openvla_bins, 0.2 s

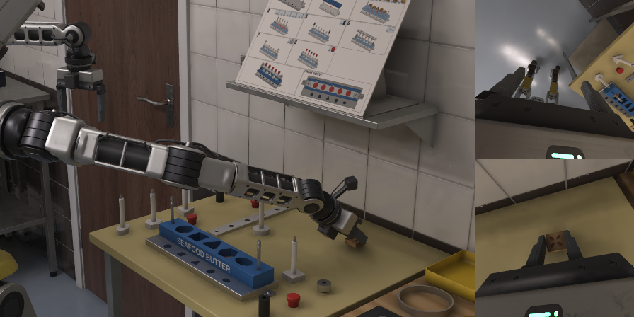R 277 181 1725, 59 47 66, 62 25 -74, 35. L -407 -116 1921, 0 95 32, 91 14 -40, 110. Base. Camera 757, 0 -95 -32

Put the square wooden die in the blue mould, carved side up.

107 120 125 126 105 122 0 128 128 128 128 128 128 255 128 128 128
